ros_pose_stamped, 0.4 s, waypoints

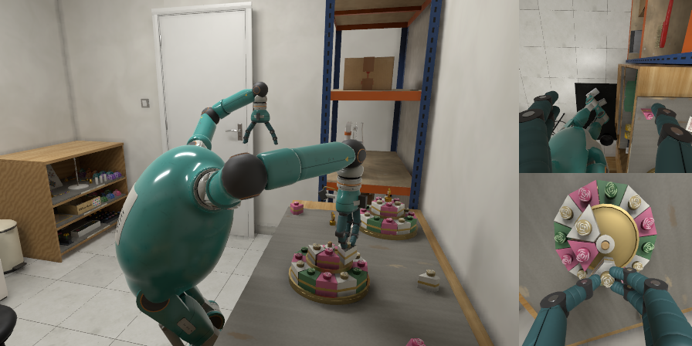R 346 -476 147, 1 -1 -100, 82 57 0, 11, tips 0 -14 145, 12 13 146, -12 14 146. L 394 316 294, 0 1 -100, 80 -60 0, 126, tips 0 75 145, 12 -74 147, -12 -74 147. Base. Camera -143 -1162 541, 33 91 -25, 94 -34 -1
right_pose: {position: {x: 0.3459, y: -0.4759, z: 0.1467}, orientation: {x: 0.462, y: 0.887, z: -0.001, w: 0.006}}
right_gripper: {position: 0.0108}
right_thumb: {thumb_x: 0.0000, thumb_y: -0.0144, thumb_z: 0.1450}
right_index: {index_x: 0.0115, index_y: 0.0132, index_z: 0.1460}
right_middle: {middle_x: -0.0115, middle_y: 0.0138, middle_z: 0.1460}
left_pose: {position: {x: 0.3945, y: 0.3163, z: 0.2942}, orientation: {x: -0.894, y: -0.448, z: -0.004, w: 0.004}}
left_gripper: {position: 0.1261}
left_thumb: {thumb_x: 0.0000, thumb_y: 0.0751, thumb_z: 0.1455}
left_index: {index_x: 0.0115, index_y: -0.0741, index_z: 0.1465}
left_middle: {middle_x: -0.0115, middle_y: -0.0741, middle_z: 0.1465}
base: {forward: 0.0000, left: 0.0000, turn_left: 0.000}

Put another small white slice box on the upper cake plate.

right_pose: {position: {x: 0.3441, y: -0.4745, z: 0.1468}, orientation: {x: 0.458, y: 0.889, z: 0.002, w: 0.003}}
right_gripper: {position: 0.0000}
right_thumb: {thumb_x: 0.0000, thumb_y: -0.0073, thumb_z: 0.1426}
right_index: {index_x: 0.0115, index_y: 0.0081, index_z: 0.1440}
right_middle: {middle_x: -0.0115, middle_y: 0.0076, middle_z: 0.1440}
left_pose: {position: {x: 0.3947, y: 0.3161, z: 0.2945}, orientation: {x: -0.894, y: -0.448, z: -0.004, w: 0.004}}
base: {forward: 0.0001, left: 0.0001, turn_left: 0.000}
